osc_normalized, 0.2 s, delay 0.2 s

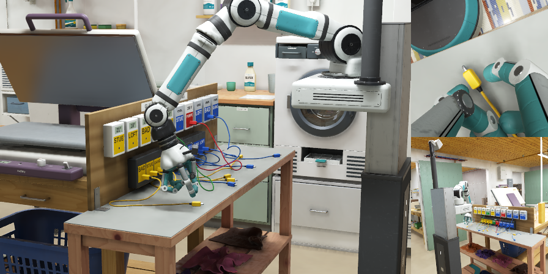R 428 360 49, -41 -10 -91, 88 22 -42, 39, tips 0 28 100, 19 -6 147, 16 22 108, -16 22 108, -19 -6 146. Base. Camera -346 2102 562, 38 -91 -18, -92 -38 0

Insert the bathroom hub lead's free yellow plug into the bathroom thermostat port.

[0.020, -0.064, -0.061, -0.007, 0.014, 0.056, 0.51, 0.000, 0.000, 0.000, 0.000, 0.000, 0.000, 0.000, 0.000, 0.000, 0.000, 0.000, 0.000, 0.000, 0.000, 0.000, 0.000, 0.000, 0.000]
